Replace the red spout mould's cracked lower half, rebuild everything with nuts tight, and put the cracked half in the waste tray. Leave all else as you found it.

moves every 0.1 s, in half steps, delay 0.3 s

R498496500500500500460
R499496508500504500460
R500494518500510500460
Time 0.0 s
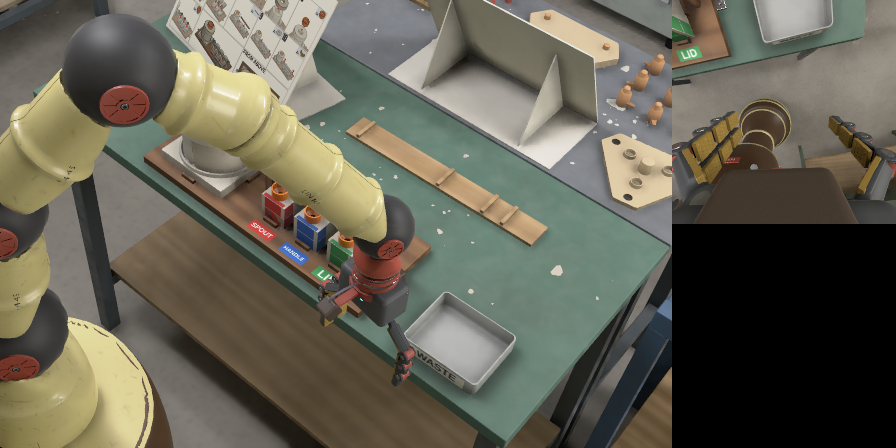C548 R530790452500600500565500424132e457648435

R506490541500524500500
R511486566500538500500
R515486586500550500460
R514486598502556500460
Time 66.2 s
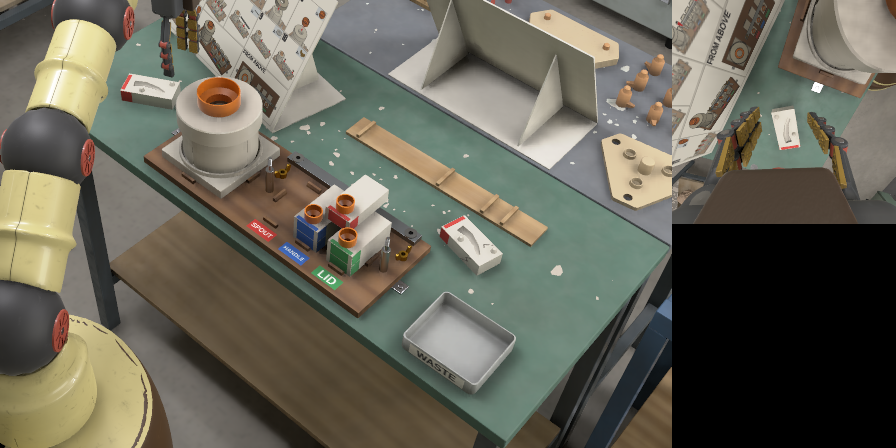C548 R437801631500600500471500404076e424706529

R486508501
R496500496
hold
hold
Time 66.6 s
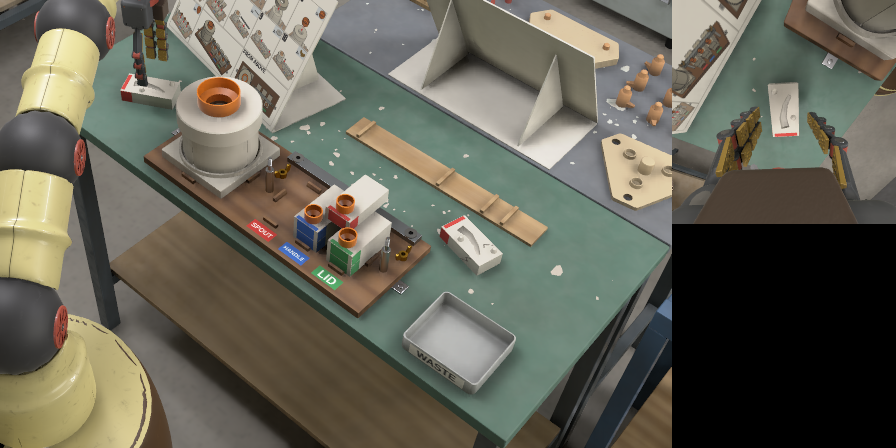C548 R425809634501600500480500402076e420712531

hold
hold
R501494494
R503494492
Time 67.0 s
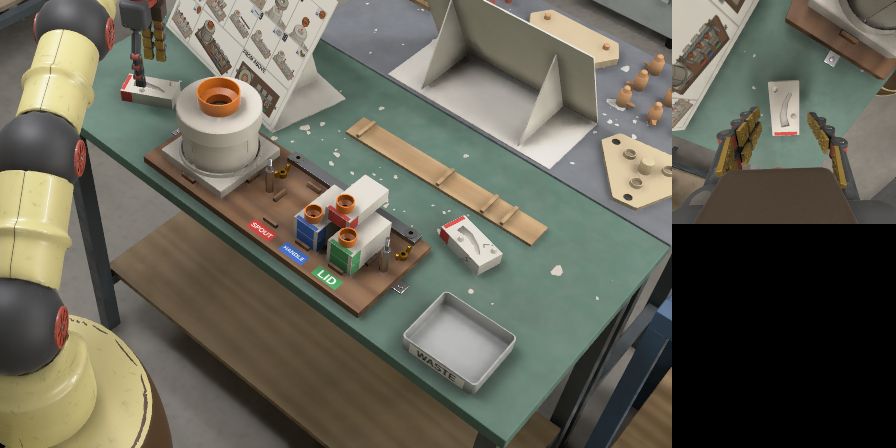C548 R425809634501600501480501402076e420712531

hold
hold
hold
R498510496
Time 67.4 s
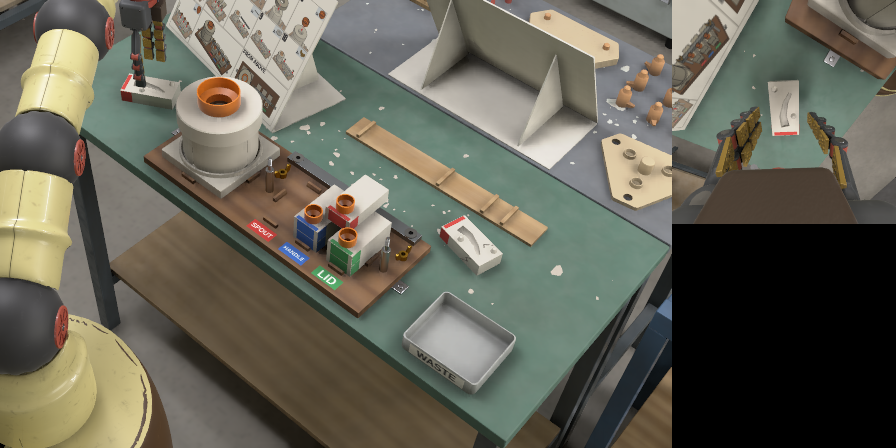C548 R425809634501600501480501402076e420711531

R498526496
R500540496
R500542498
R500534496500500500500
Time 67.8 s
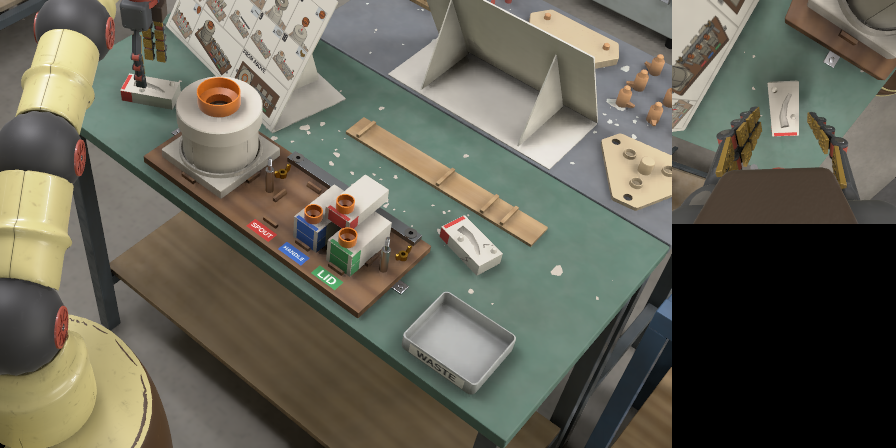C548 R425812634501600501480501402076e420713532

R501520494500500500469
R500506496
hold
hold
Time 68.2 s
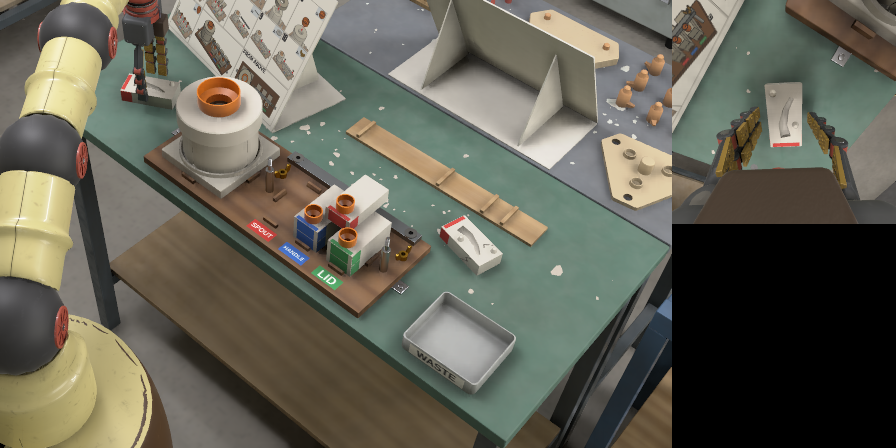C548 R425820634501600500480500402076e420718533

hold
hold
hold
hold
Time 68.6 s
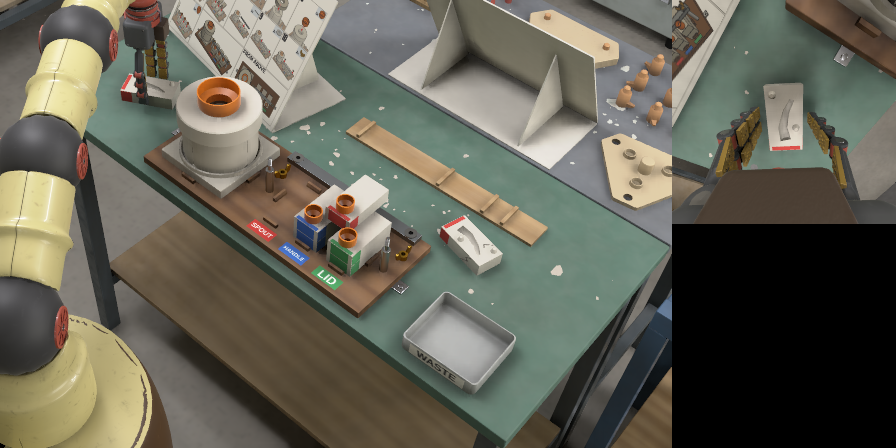C548 R425821634501600500480500402073e420718533

hold
hold
hold
hold
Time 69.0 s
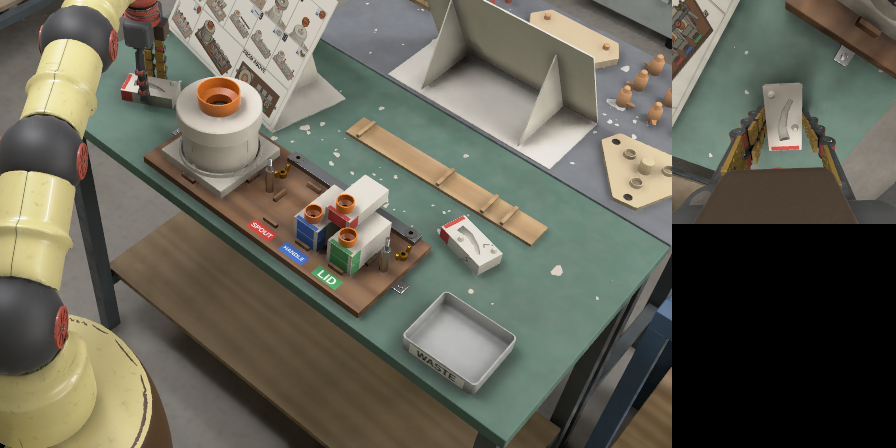C548 R425821634501600500480500402056e420719533

R499494494
R499480494
R501460494
R509426491500494500500
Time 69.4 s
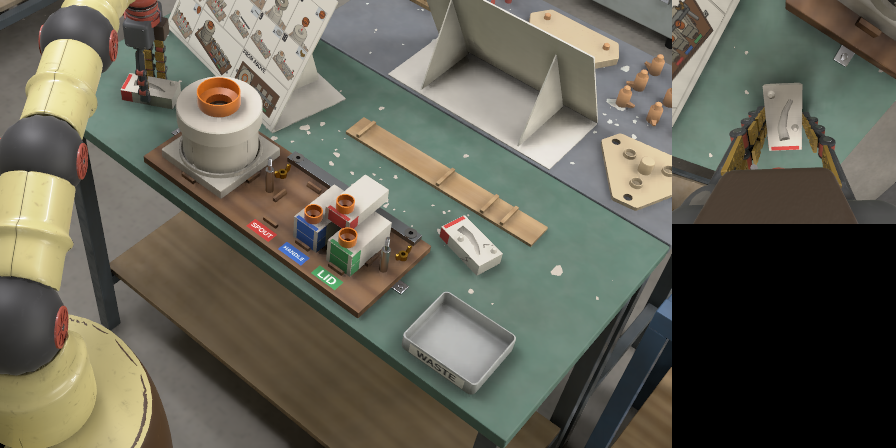C548 R425821634501600500480500402055e420718533

R520404480500486500500
R538402466500474500500
R553410453500464500500
R562420446500458502500
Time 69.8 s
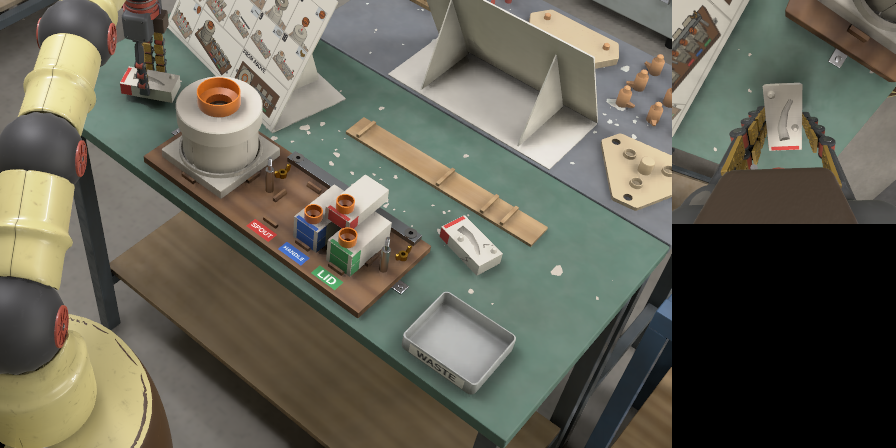C548 R427811633501600500483500401055e421709530

R566422447498456500500
R566424445498454500500
R564424444498454500500
R566424443498454500500
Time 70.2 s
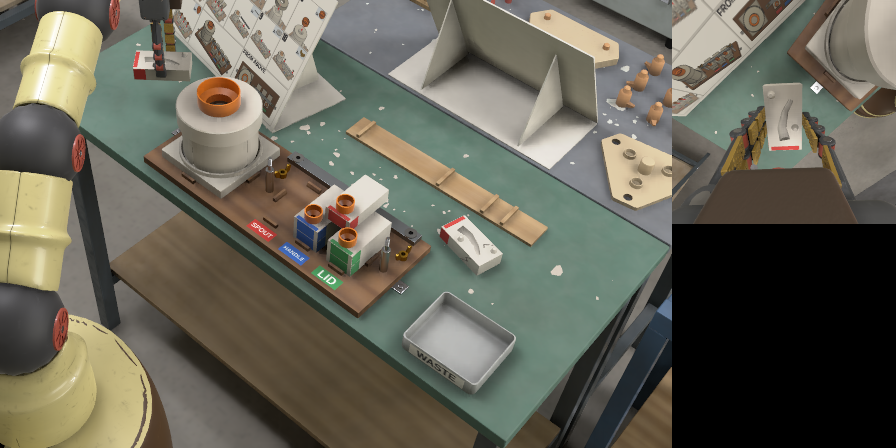C548 R438794624500600501510501401055e427691521

R568424443498456498500
R569430439498458498500
R571440433498460500500
R574456427498464500500
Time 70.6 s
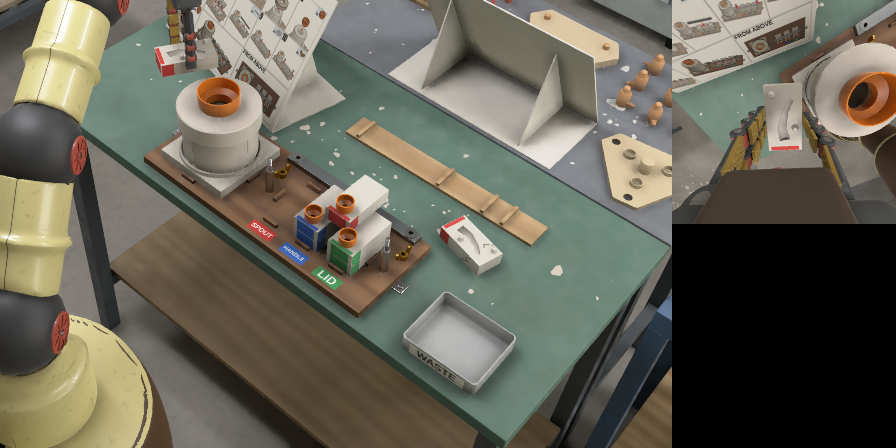C548 R453777611500600501546501411055e433678510

R577470422498468500500
R575488417498474500500
R573500417500482500500
R569518415500488500500
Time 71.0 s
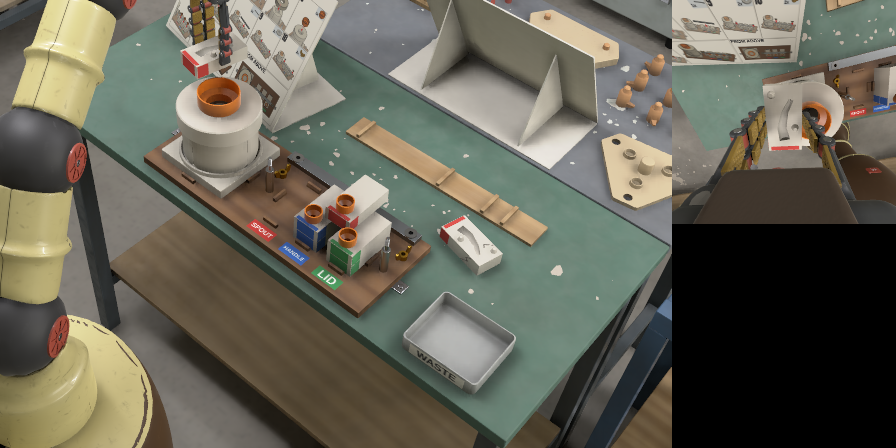C548 R467768598500600501566500425055e438668499

R567528417498494498500
R563536416498498498500
R561540418
R559544418
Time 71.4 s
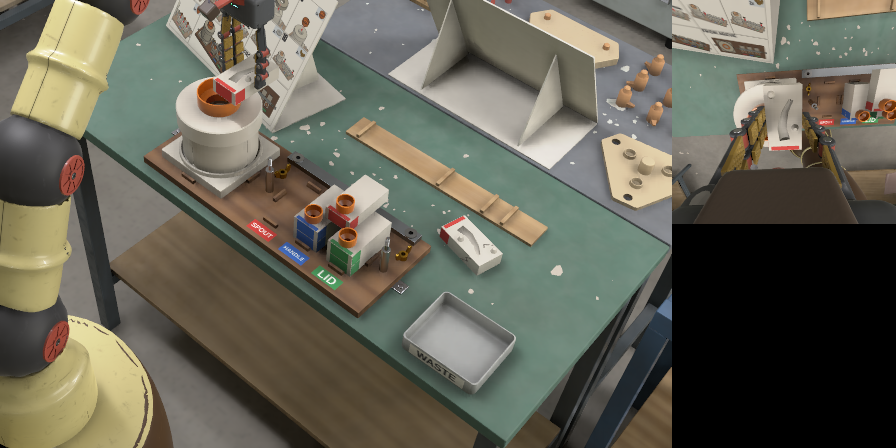C548 R484771578500600501575501434055e444662489

R557548421
R547560435
R535572451
R519564474
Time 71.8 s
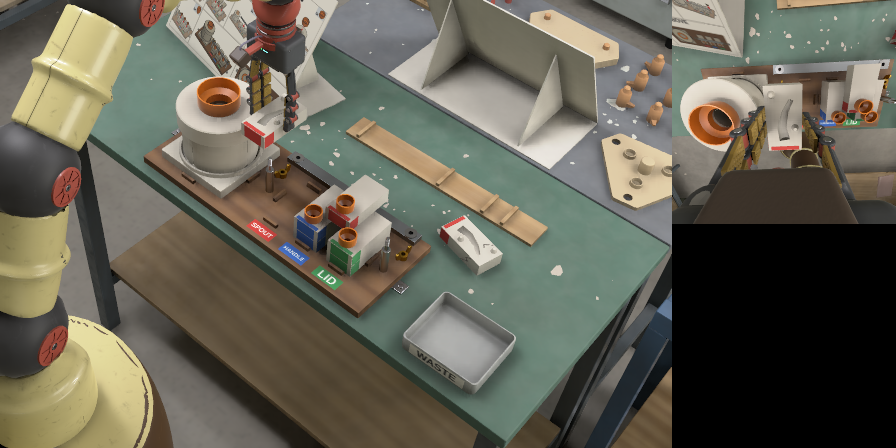C548 R495780564500600501575500434055e449661482

R505542488
R498516496
hold
Re510500515
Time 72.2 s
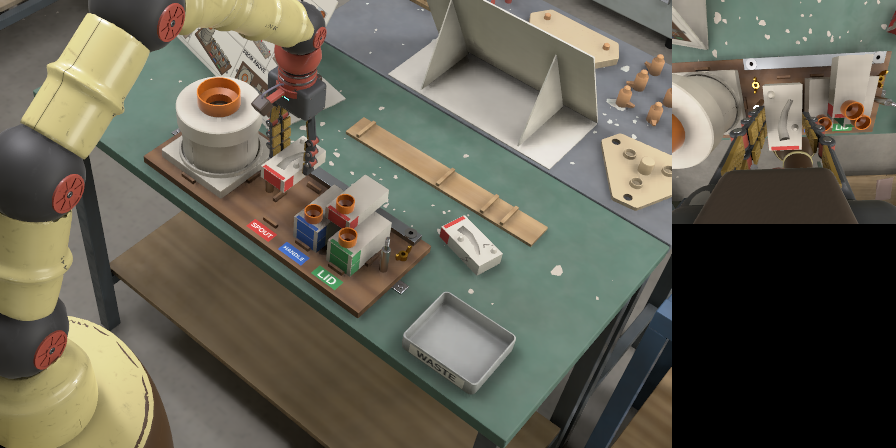C548 R502795555500600500575500434055e454665484

R500496496
hold
R500500498
R500510498
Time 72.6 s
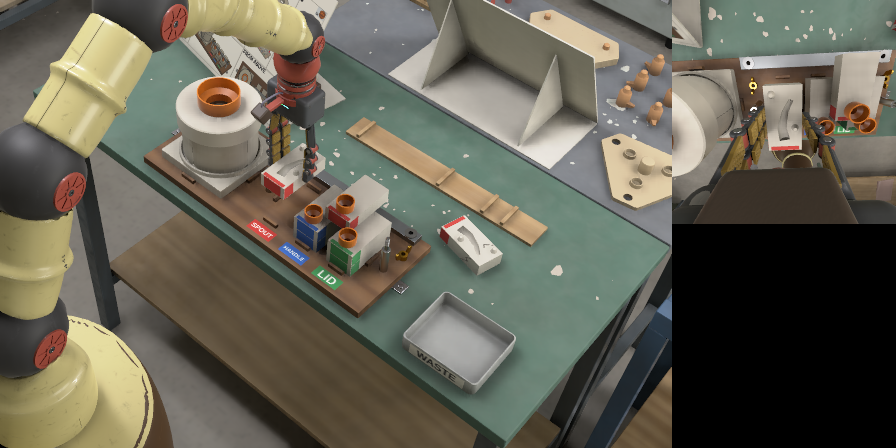C548 R501796555501600500575500434055e454665484

R500528498
R500548498
R500558498
R500556498
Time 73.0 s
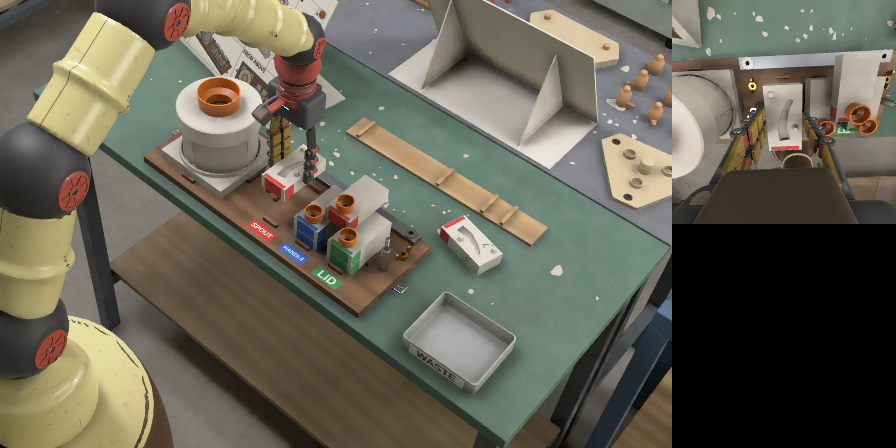C548 R502798555501600500575500434055e455666485

R500546498
R498530496
R498518496
R498510496
